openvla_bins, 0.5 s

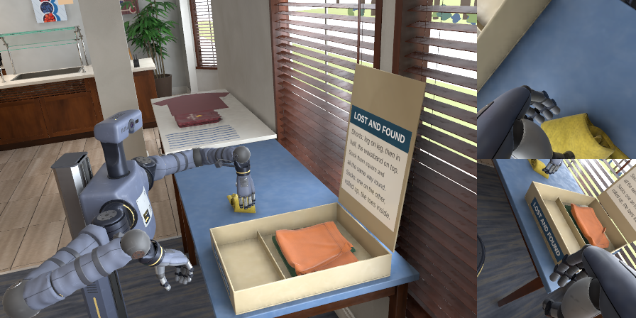R -188 352 1196, 9 92 38, 61 -35 71, 26, tips 15 26 124, 21 67 125, 4 68 125, -12 67 122, -28 70 109. L 15 177 1854, 2 55 83, -12 -83 55, 58, tips 15 -10 124, 21 -83 125, 4 -83 125, -12 -84 122, -27 -86 109. Base. Camera 938, -9 -92 -38

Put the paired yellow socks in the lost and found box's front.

128 128 128 128 128 128 70 128 128 128 128 128 128 128 128 128 128 128 128 128 128 128 130 150 138 131 125 127 155 128 128 128 128 128 128 128 128 128 128 128 128 128 128 128 128 128 128
